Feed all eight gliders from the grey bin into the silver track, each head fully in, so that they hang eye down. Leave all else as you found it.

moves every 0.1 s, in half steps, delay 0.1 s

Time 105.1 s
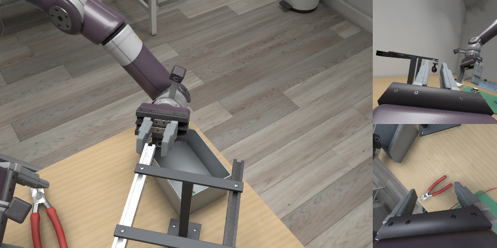C549 R447637319532591527496529404094e385540336 L494621346488461409401499514030e449602423

L524518527578516523500
L524526523586512524500
L525536519589504517500
L527546516591496511500
L526558512587486501500
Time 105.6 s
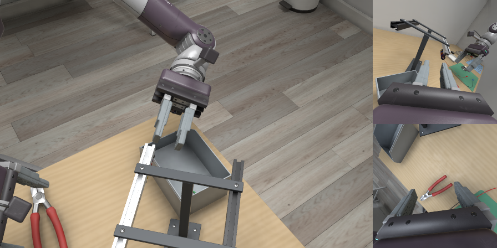C549 R447637319532591527496529404094e385540336 L501628352481530406405469510030e451587427

L525570508583480490500
L525578502571476477500
L527588494558474469500
L526588486542478470500
L519580481526484474500
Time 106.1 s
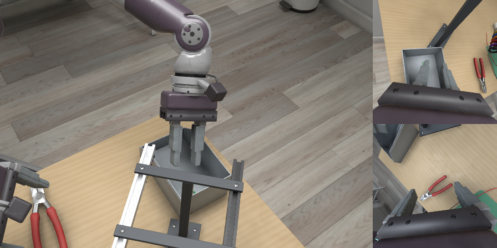C549 R447637319532591527496529404094e385540336 L508646353503579438404485476030e446584418

L510560484514492482500
L501534490507498491500
L495514497501500496500
hold
hold
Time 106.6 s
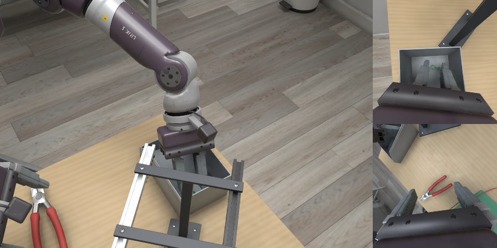C549 R447637319532591527496529404094e385540336 L512659349519584449405502468030e444589412

hold
hold
L499504494
L502510486
L501514490
L498514498
